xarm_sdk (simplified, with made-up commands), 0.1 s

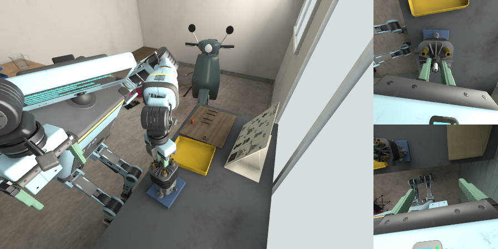R 336 -272 1125, 0 0 -100, 0 -100 0, 110. L 472 -46 961, 0 0 -100, 91 -42 0, 24. Base. Camera 677 -371 1484, -24 70 -67, 95 33 0
right.set_servo_cartesian([335.6, -271.9, 1125.4, -180.0, 0.0, 0.0])
right.set_gripper_position(850)
left.set_servo_cartesian([472.5, -46.0, 961.3, -179.9, -0.1, 65.4])
left.set_gripper_position(185)
base.move(0.0, 0.0, 0.0)

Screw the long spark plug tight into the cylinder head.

right.set_servo_cartesian([335.6, -272.1, 1125.3, -180.0, 0.0, 0.0])
left.set_servo_cartesian([472.7, -46.2, 962.1, -179.9, -0.1, 71.4])
base.move(0.0, 0.1, 0.0)
